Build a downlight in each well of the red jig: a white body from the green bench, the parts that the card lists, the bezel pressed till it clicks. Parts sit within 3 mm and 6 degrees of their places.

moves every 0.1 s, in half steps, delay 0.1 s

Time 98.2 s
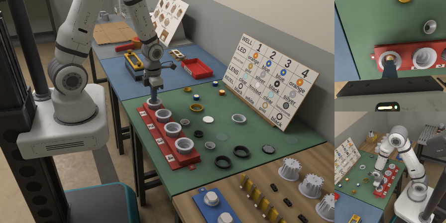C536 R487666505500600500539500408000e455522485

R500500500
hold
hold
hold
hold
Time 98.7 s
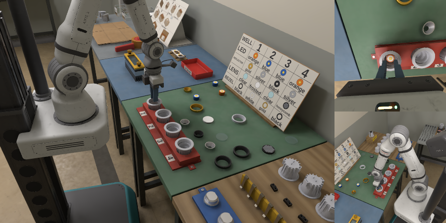C536 R487665505500600500539500408024e454522485

hold
hold
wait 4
R511486507500500500504
R525476519
R549472538
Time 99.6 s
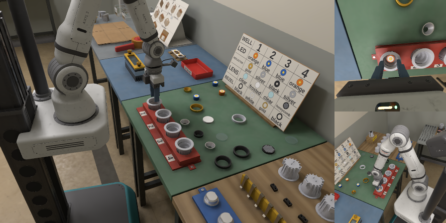C536 R489664506500600500539500408036e454522485

R569478555
R586486568
R592492572
R593498574
R594502572
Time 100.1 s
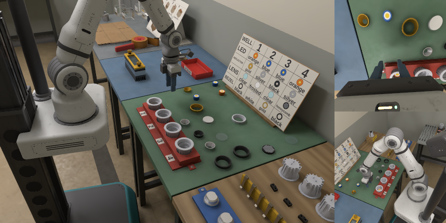C536 R508660521500600500540500408040e459526490

R594504572
R594506572
R592508572
R592512572
R592514572
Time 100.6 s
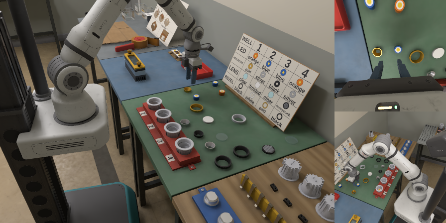C536 R531662539500600499539500408040e473538500

R592516572
R592518572
R589522571
R586528566
R577534559
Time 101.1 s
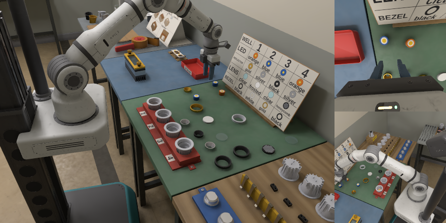C536 R554667558500600499540500408040e487559511

R554534541
R532530525
R514516510
hold
hold
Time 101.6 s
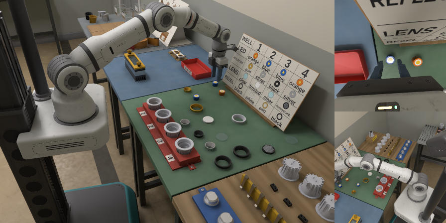C536 R565674566500600500540500408040e494579516

hold
hold
R500512500
R500522500
R499528498
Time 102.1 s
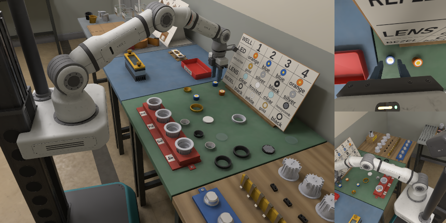C536 R565675565500600500540500408040e494579516

R499524498500500500484
R497514499
R500506500
hold
R500500500
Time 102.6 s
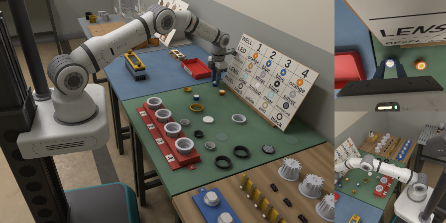C536 R564679565500600500540500408029e495581517

hold
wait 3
R493486492
R482472479
R464460457
R447460436
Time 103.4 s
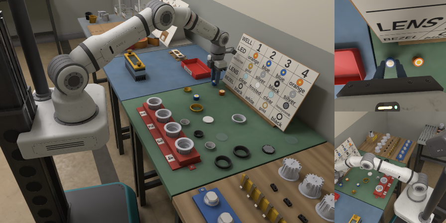C536 R562676563500600500540500408028e494577516

R438462422
R431464415
R428470412
R428472410
R428476410
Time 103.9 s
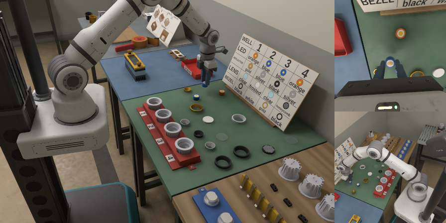C536 R546667542501600500540500408028e485552505

R428478410
R428480410
R428482410
R428484410
R428486410
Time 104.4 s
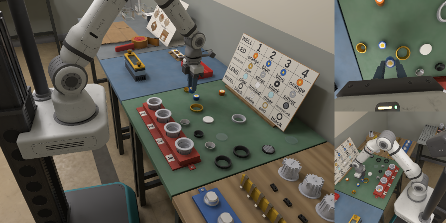C536 R528662519501600500540500408028e473535492

R428486410
R428488410
R428492410
R428498410
R431504414
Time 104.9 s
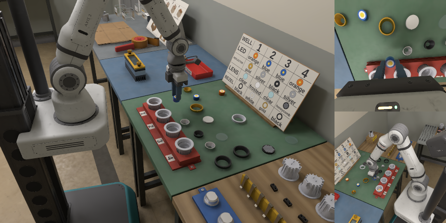C536 R509659497501600500540500408028e461524479

R438510424
R456522445
R475532468
R489534487
R497530497
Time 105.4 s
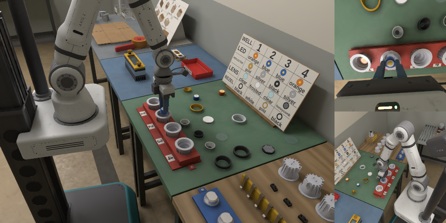C536 R497664482500600500540500408028e457521472

R500518500
hold
hold
hold
hold
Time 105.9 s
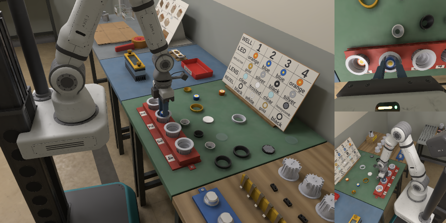C536 R497667482500600500540500408028e461523473

R500500500500500500510
R500500500500500500507
hold
hold
hold
hold
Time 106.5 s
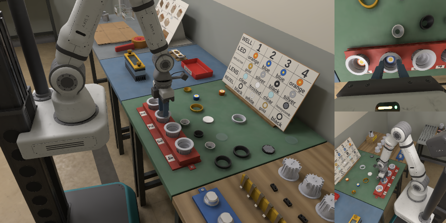C536 R497667482500600500540500408035e461523473

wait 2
R504488507500500500505
R515478518
R531474540
R546480561
R559488575
R563496580
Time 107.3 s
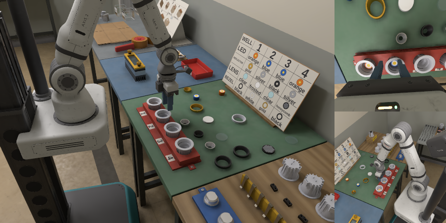C536 R504663491500600500539500408040e461523478

R565502581
R566506583
R566508583
R564512582
R564516582
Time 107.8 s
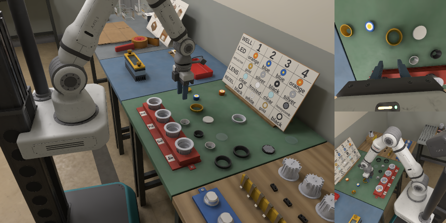C536 R519664510500600499539499408040e469530487

R563522580
R558528573
R548532562
R533530542502500499500
R518526523
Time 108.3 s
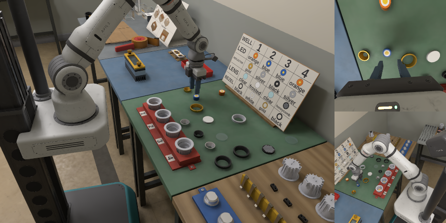C536 R534670529500600499540500408040e479542498

R507514508
hold
hold
R500500500
hold
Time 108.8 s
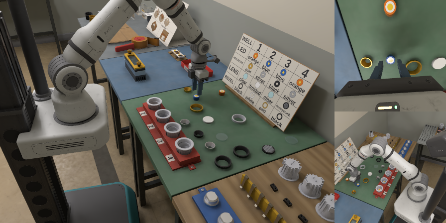C536 R537673532500600500540500408040e482546500

hold
hold
R499510498
R499524498
R499530498
R500524500500500500484
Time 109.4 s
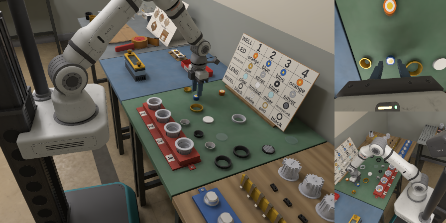C536 R537676532500600500540500408040e483547500

R500512500
R500506500
hold
hold
hold
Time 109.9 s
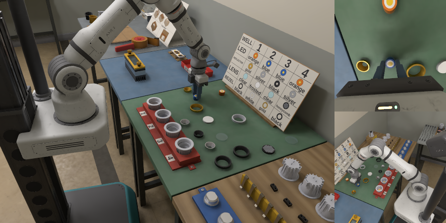C536 R537679532500600500540500408029e484549501

hold
R500500500500500500495
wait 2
R495486491
R490472478
R480458454
R473454431
R464456413
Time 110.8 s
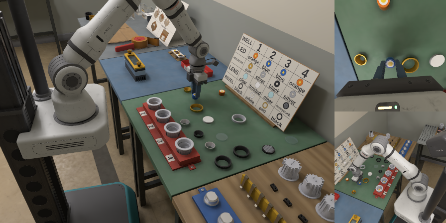C536 R534673526500600500540500408028e482545498

R459460404
R458466400
R458468400
R458472400
R457476398
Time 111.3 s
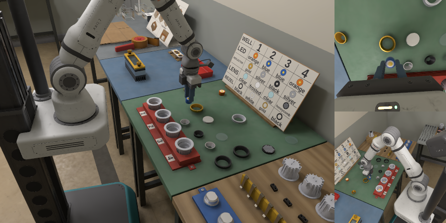C536 R524664501500600501539501408028e472531483

R457480396
R459482396
R459486396
R457492398
R459500404
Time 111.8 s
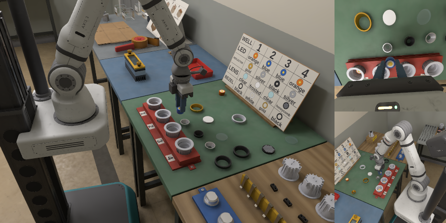C536 R513659475500600501539501408028e463523469

R464508413
R474522437
R488534464
R496536487
R499530496
